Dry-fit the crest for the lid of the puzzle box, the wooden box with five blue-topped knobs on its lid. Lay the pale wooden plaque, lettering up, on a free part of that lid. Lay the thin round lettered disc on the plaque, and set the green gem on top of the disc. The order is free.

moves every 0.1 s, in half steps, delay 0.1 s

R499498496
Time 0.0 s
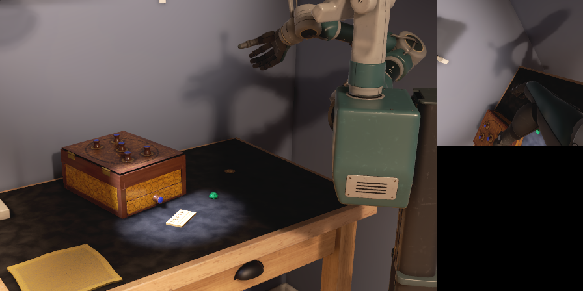C520 R519584672408536514530543585096t515488623i521606624m504606625r487607622l472604602e628584665

Rm500498500
Ri498500500m500481499r500489501l500498501
R500500498i496500500m500456485r500458494l502476507
Ri495500500m502446462r502437467l506446496
Rm502461457r503451448l507440468
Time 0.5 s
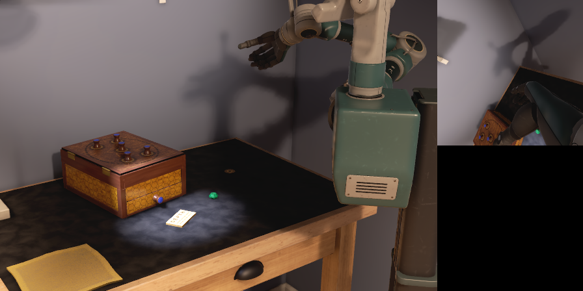C520 R519584672408536514530543585085t515488623i518605624m504570616r487575619l473587608e628584665

Ri498500500m502484471r502479458l505464455
Rl501490466
Rm500499494l500501485
Ri500499500m500500495r500501495
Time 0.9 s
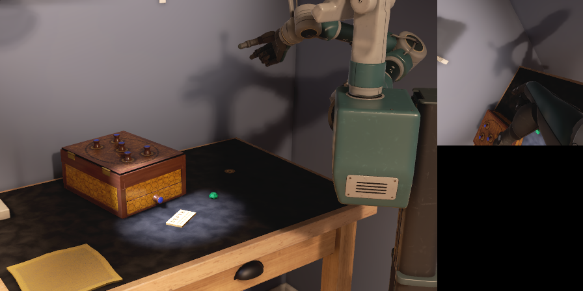C520 R519584672408536514530543585072t515488623i515605624m506544579r490539570l479538564e628584665

R491504496502498500500t500506501i500494501l500501497
R478514493502496500500t500511501i500489501
R461526491503492497500t500512501i500486498
R446536488505488497500t500511499i500486492l501500500
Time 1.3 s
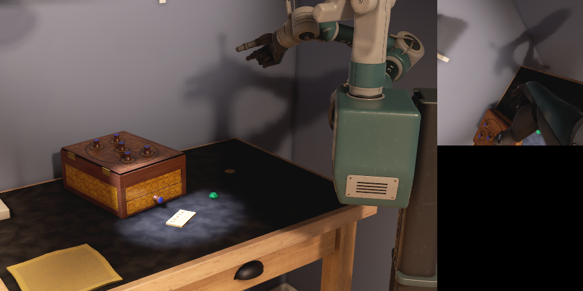C520 R516586671408536513528542586058t515496624i515596625m506544574r490540566l478539560e627584666

R431546487509482494500t500511493i500491492
R422554483512474491500t500510488i500496492
R424556481514468491500t500503494i500497494
R431554477514466491500t500502494
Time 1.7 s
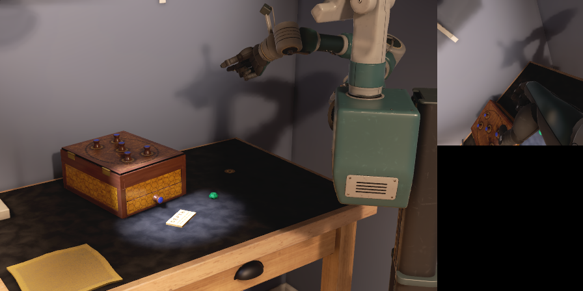C520 R501596668409540501516535592037t516511616i516583615m506544574r490540566l479539560e616586672

R438550473517466492500t500503499i500498500
R443550468517466492500t500507498i500495500m500500498r500500498l500500498
R448552461516468490500t500501497i500500499m501500500r500500501l500499500
R453552456514468491500m500500501r500500501l500500501
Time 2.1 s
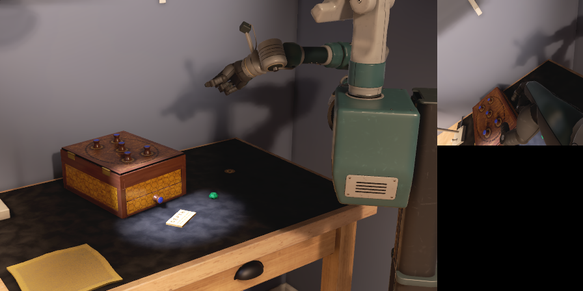C520 R488608662413547484494523597031t516515613i516578613m506544573r490540565l479539559e607590677

R458552452514466491500m500500501r500500501l500500501
R465550447516466490500
R474550440516466490500
R479548435514466491500
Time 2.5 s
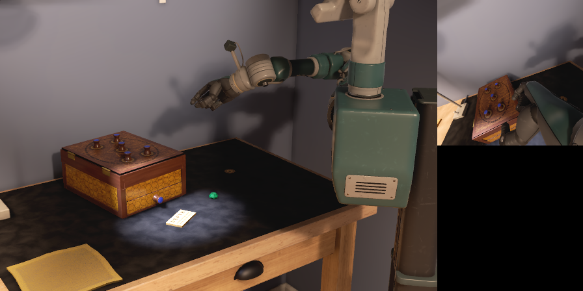C520 R479620652423556469472513595034t516513610i516581612m506544574r490540566l479539560e597596680

R485550434514468491500
R487552435516468490500
R488556441516466490500
R490560447514466491500
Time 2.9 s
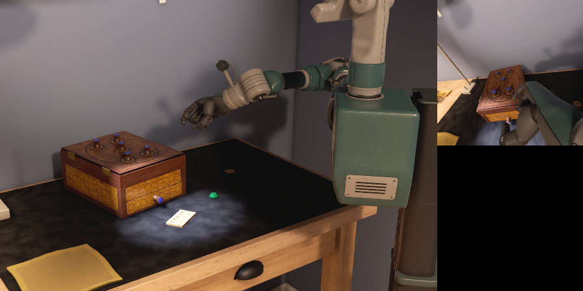C520 R476631638437566459450506586034t516513610i516581612m506544574r490540566l479539560e589604681

R493568452514466491500
R494572458515466492500
R494574466516468490500
R494576473516468490500
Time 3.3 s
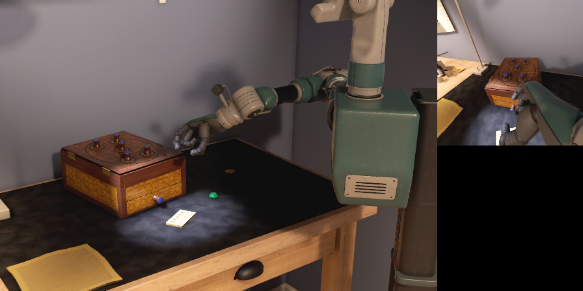C520 R474647629453574453430501571034t516513610i516581612m506544574r490540566l479539560e583611681

R495580477514466491500
R498586482514466491500
R499586488515470492500
R500586492513474493500e485522495
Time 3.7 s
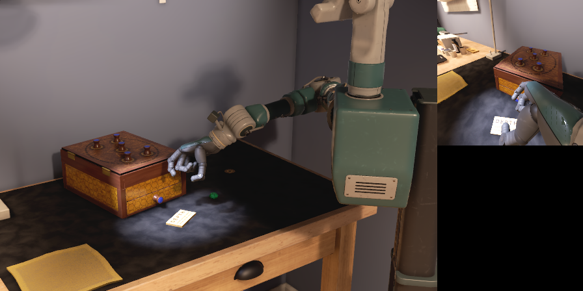C520 R473665624470583452415500552034t516513610i516581612m506544574r490540566l479539560e579618680

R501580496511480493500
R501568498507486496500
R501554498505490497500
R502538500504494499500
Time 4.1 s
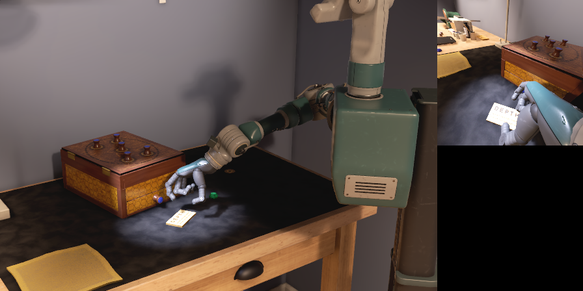C520 R473682624480587454408500540034t516513610i516581612m506544574r490540566l479539560e576623679

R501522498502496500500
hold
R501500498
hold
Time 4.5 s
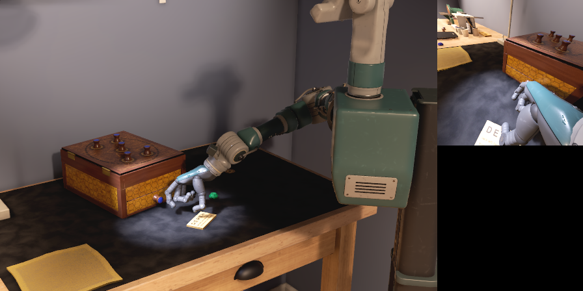C520 R473686624482587455407500537034t516513610i516581612m506544574r490540566l479539560e575626678

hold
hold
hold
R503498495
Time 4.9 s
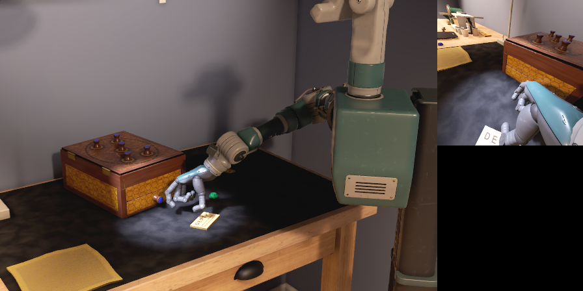C520 R473686624482587455407500537034t516513610i516581612m506544574r490540566l479539560e575626678

hold
hold
R503498497
R516494496
R530490495502500500500
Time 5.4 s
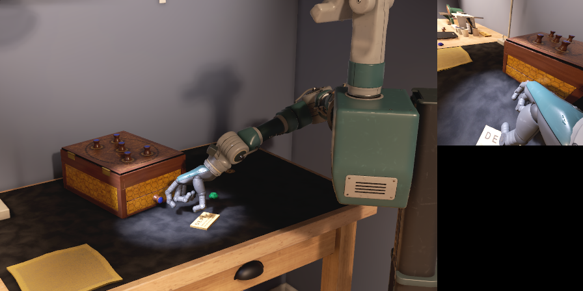C520 R473686624482587455407500537034t516513610i516581612m506544574r490540566l479539560e575626678

R547488491504500499500
R559488488506500499500
R560494486503500497500
R552502486503498497500
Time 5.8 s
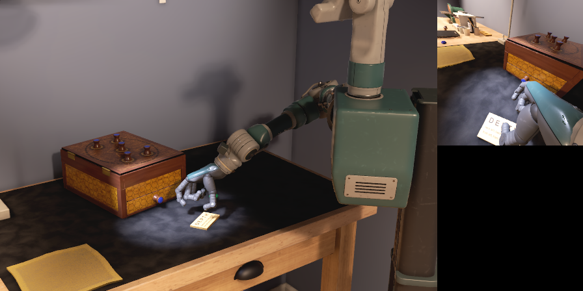C520 R482684623482589458407499538034t516513610i516581612m506544574r490540566l479539560e581621680

R534514488
R516520488
R504514491
R503506495502500500500
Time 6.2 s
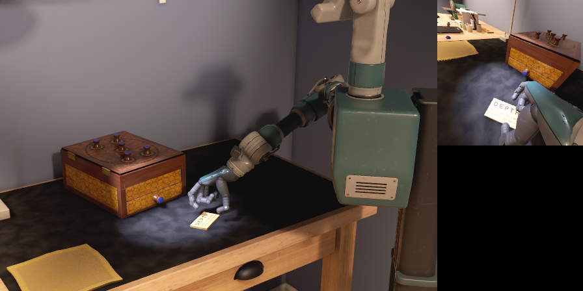C520 R489686621483590459407500537034t516513610i516581612m506544574r490540566l479539560e584618680

hold
hold
hold
R499502496
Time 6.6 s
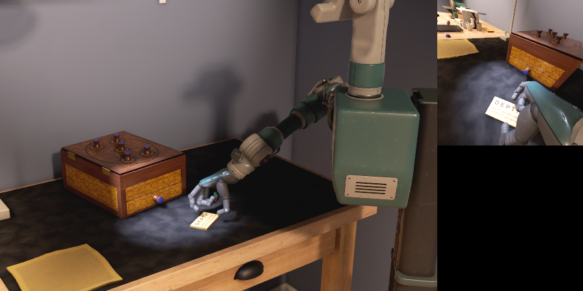C520 R490687620484590459407500537034t516513610i516581612m506544574r490540566l479539560e583619680

R499504494
R499508494
R499508494
R499508494
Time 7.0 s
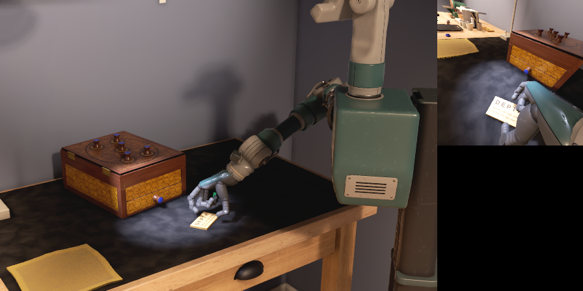C520 R489689620484590460407500537034t516513610i516581612m506544574r490540566l479539560e583620680

R501508494
R501508494
R501508496
R501508496
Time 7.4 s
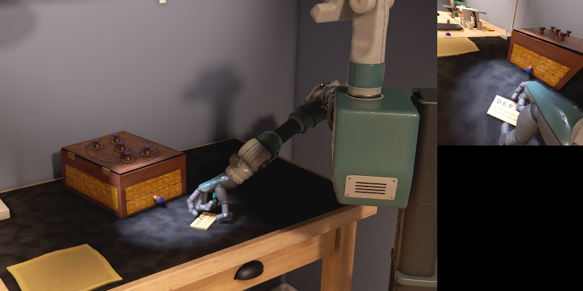C520 R489690619484590460407500537034t516513610i516581612m506544574r490540566l479539560e582622680

R501510498
R501510498
R501508498
R503508497
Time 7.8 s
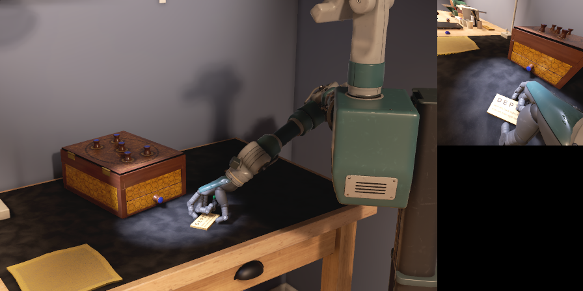C520 R489692619484590459407500537034t516513610i516581612m506544574r490540566l479539560e582623679

R501498498i499501501
R501498498t499499501
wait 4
R501502498t501504496i501497496
R501504496t501505496i501495496
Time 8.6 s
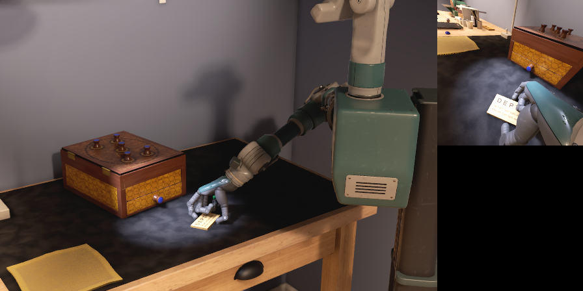C520 R489692619483590460407500537035t515512611i515581612m506544574r490540566l479539560e582624679

R501504496
R501504496t500504499i500496499
R501502496t500501499i500499499
Rt500503499i501497498m500500498r500500498l500500498
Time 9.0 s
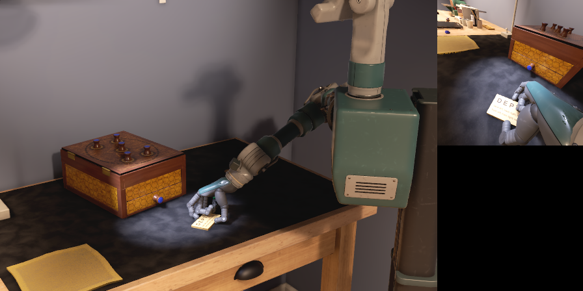C520 R489693619484590459407500537029t516517607i516577608m506544574r490540566l479539560e581624679

Rm500500497r500500497l501500497
Rt500504499i501495499m500500497r500500497
Rm500500497r500500497l501500497
Rt500505499m500500497r500500497
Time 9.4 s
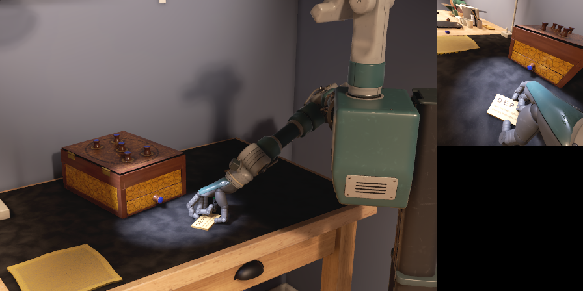C520 R489693619484590459407500537028t516517607i516577607m506544571r490540563l479539557e581624679

R501498498i500494499m500500497r500500497l500501498
R501484498
R500466498500502500500t500506499i501493499m500500497r500501497l500501498
R500444498500508500500
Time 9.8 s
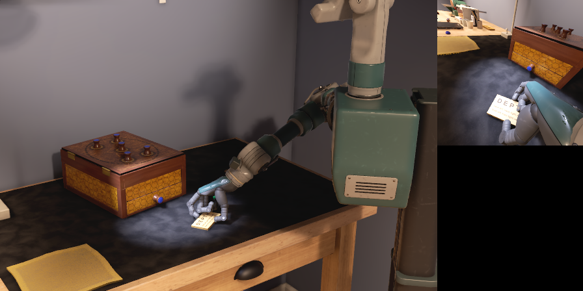C520 R489691619484590459407500537028t516518607i516577607m506544568r490540560l479540554e582624679

R500426498500514500500m500500497r500501498l500501498
R497410503500522500500
R492402508500530500500t500507498m500501498r500501498l500501498
R489408513500536500500
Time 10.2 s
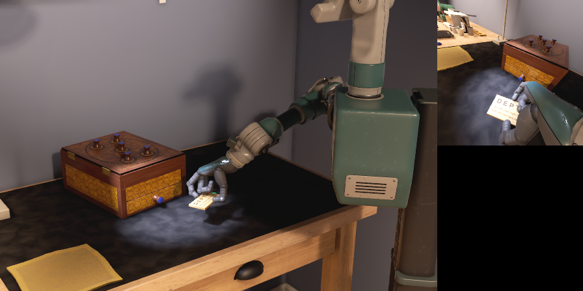C520 R488675619479590462413500549028t516517607i516577608m506544564r490541558l478541552e582619680

R485420516500538500500
R480428521500538500500m500500499r499501499
R475434526500538500500
R472440531502538500500
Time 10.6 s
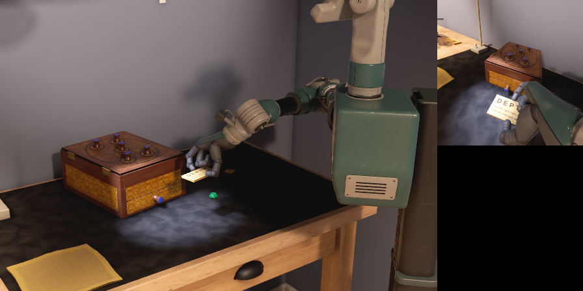C520 R484658624469590468430501571028t516518607i516577608m506545563r490542556l478542551e578619680

R471444535502538500500
R466450539502538501500
R464454541502538501500
R463460545502540500500
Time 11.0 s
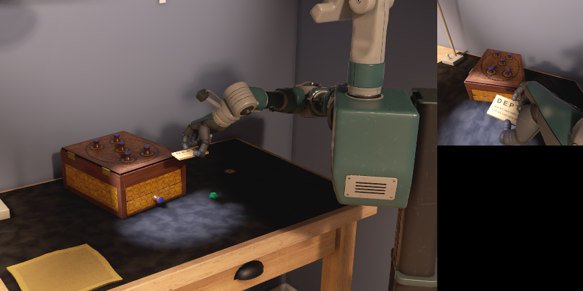C520 R477646633461590479452500588028t516518607i516577608m506545563r490542556l478542551e567623678

R462464548500540500500e449504485
R460466548500538502500e454492488
R460468548502538501500e455478490
R458470549502538500500e455466492
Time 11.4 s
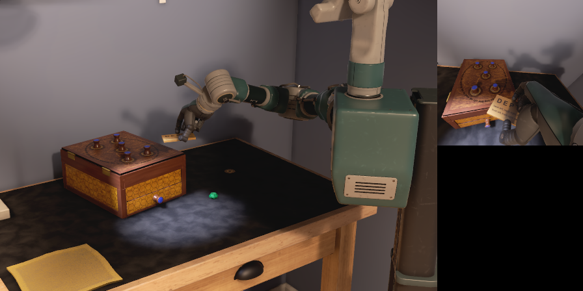C520 R468639644457590490479501598028t516518607i516577608m506545563r490542556l478542551e556624675

R458470551502538500500e457466490
R458472551502538501500e458460489
R458472551500538502500e458456487
R459472553500538502500e457458483
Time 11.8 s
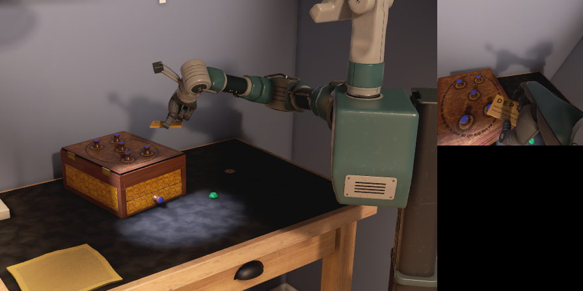C520 R459633656456590503508500600028t516518607i516577608m506545563r490542556l478542551e546616673

R459476553502538501500e456460479
R457486553502538500500e458460477
R457496553500538500500e452460472
R459512553502538501500e452470468
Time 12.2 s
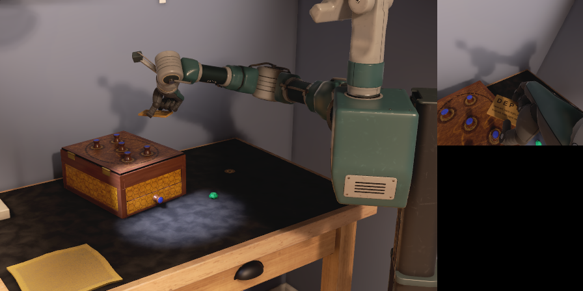C520 R449629668459590515535501594028t516518607i516577608m506545563r490542556l478542551e536607668

R460530550502538501500
R468554538502536501500
R479572525500532502500
R491572512500524502500
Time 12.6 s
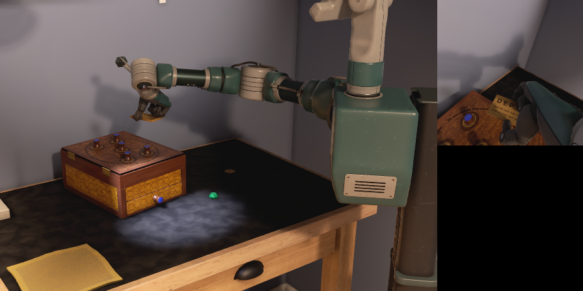C520 R441638678465590526560500580028t516518607i516577608m506545563r490542556l478542551e526604661

R499562504502516501500e479488482
R503546497502510500500e487484487
R505528497500508500500e489502488
R503518495e496512493
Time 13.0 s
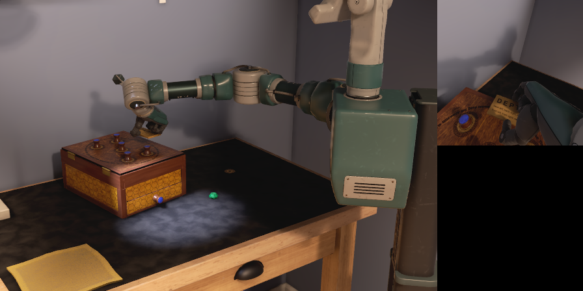C520 R440650680468590530569500573028t516518607i516577608m506545563r490542556l478542551e521605656

hold
hold
hold
hold
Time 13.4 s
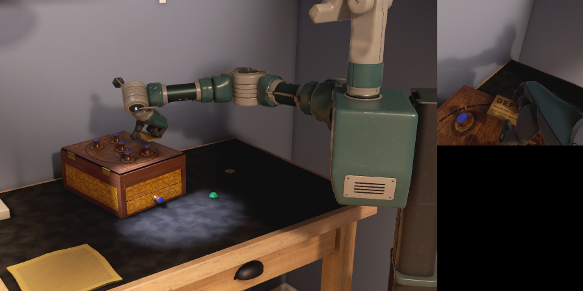C520 R440652680468590530569500572028t516518607i516577608m506545563r490542556l478542551e521606656

hold
R501502498
R500504500
R498506500
R497508503
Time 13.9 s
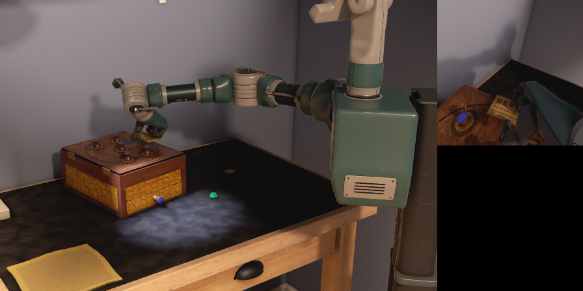C520 R440652680468590530569500572028t516518607i516577608m506545563r490542556l478542551e520607656

R497508503500498500500
R498508500t501506499r500501500
R500508500
R498508500
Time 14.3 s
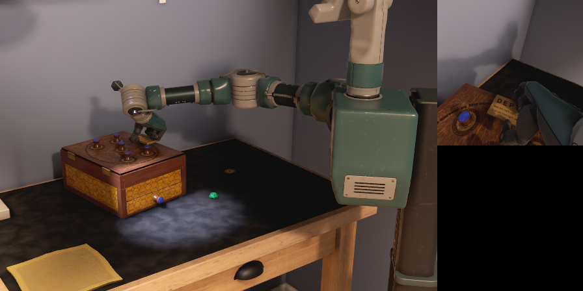C520 R439655681468590530569500573028t517518607i516577608m506545563r490543556l478542551e520608655

R498508500
R500508500
R500508502
R500508500
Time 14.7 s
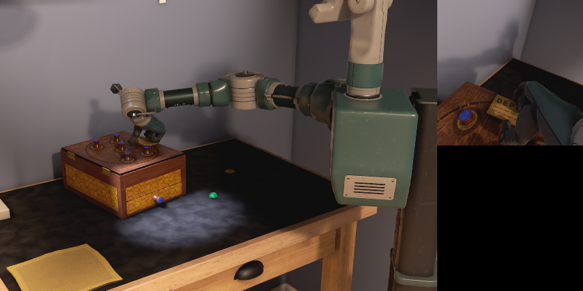C520 R438657682468590530569500573028t517518607i516577608m506545563r490543556l478542551e519609654

R501508498
R501508498
R501498498
hold
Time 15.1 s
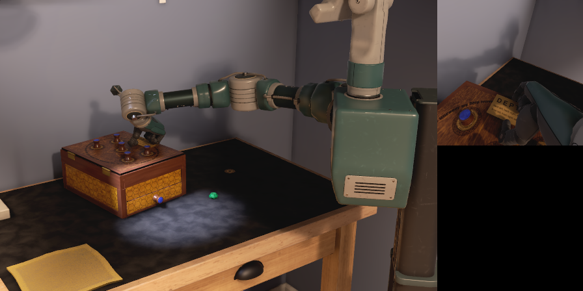C520 R438658682468590530569500573028t518517607i517577608m506545563r490543556l478542551e519609653

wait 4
Rt499504499i500496499
Rt500501500i500499500
Rt500499500i500501500
Rt500498500i500502500
Rt500497501i500503501
Ri500502502
Rt499498501i499501501m500499505r500498503l500498504
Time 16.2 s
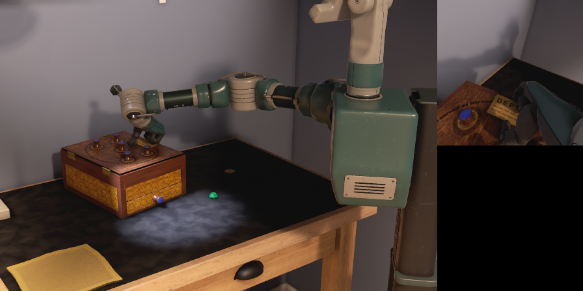C520 R438658682468590530569500573032t517515608i516579608m506545563r490543556l478542551e519609653

Rm500498507r500498506l500499503
Rt499500500m500498507r500498506l501498506
R501496498m500500506r500500502l501499504
R501494498t499500500m500501504r500500502l500500503
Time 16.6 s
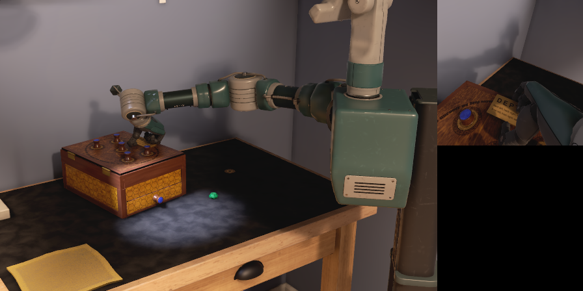C520 R438658682468590530569500573032t516514608i515579609m506542570r490541562l478539556e519609653

R503494497m500501503r500499503l500500502
R503494497
Rr500500502
Rl501500501
